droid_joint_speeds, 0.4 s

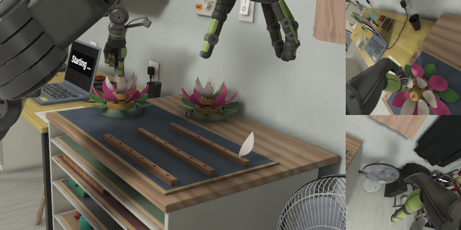R joints 79 79 -42 114 -98 94 -149, 421 -378 387, 0 -1 -100, 100 0 0, 96, tips 15 -12 123, 21 106 124, 4 106 125, -13 107 122, -28 104 102. L joints 42 102 -62 96 77 -72 96, 295 617 137, 0 -30 -95, 8 -95 30, 0, tips 15 -40 124, 24 -51 126, 6 -53 124, -10 -43 56, -22 -42 51. Torso joints 455. Base. Camera 199 -1031 493, 17 94 -29, 99 -17 4

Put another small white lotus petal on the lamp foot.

[0.00, 0.00, 0.00, 0.00, 0.00, 0.00, 0.00, 0.00, 0.000, 0.000, 0.000, 0.000, 0.000, 0.000, 0.000, 0.000, 0.000, 0.000, 0.000, 0.000, 0.000, 0.000, 0.000, -0.01, -0.02, -0.01, -0.01, 0.00, 0.01, 0.01, 1.00, 0.000, 0.000, 0.000, 0.000, 0.000, 0.000, 0.000, 0.000, 0.000, 0.000, 0.000, 0.000, 0.000, 0.000, 0.000, 0.000, 0.000, 0.000, 0.000]
